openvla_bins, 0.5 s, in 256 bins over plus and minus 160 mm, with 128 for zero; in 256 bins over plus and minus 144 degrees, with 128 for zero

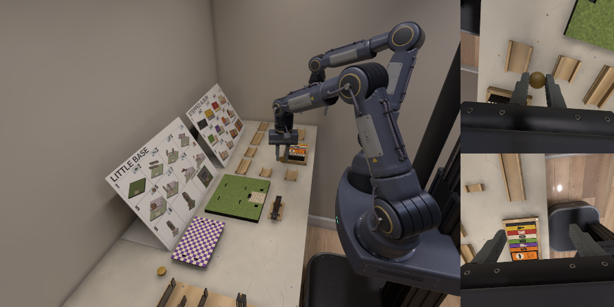R 395 -198 1189, 7 84 53, 94 12 -31, 98. L 214 17 1030, 7 85 53, -99 -1 15, 24. Camera 667, -7 -84 -53

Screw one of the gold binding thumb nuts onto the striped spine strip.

128 128 128 128 128 128 229 163 92 184 127 118 122 51
